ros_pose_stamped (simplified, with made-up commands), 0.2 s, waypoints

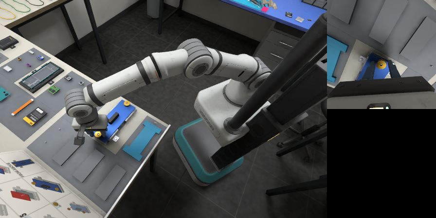R 130 720 39, 0 0 -100, 42 91 0, 37. Base. Camera -217 654 700, 44 -30 -85, -46 -88 7
pose: {position: {x: 0.1304, y: 0.7202, z: 0.0393}, orientation: {x: -0.216, y: -0.976, z: -0.001, w: 0.001}}
gripper: {position: 0.0374}
base: {forward: 0.0000, left: 0.0000, turn_left: 0.000}

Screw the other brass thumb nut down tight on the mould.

pose: {position: {x: 0.1298, y: 0.7204, z: 0.0392}, orientation: {x: -0.178, y: -0.984, z: -0.001, w: 0.001}}
base: {forward: 0.0001, left: 0.0000, turn_left: 0.000}
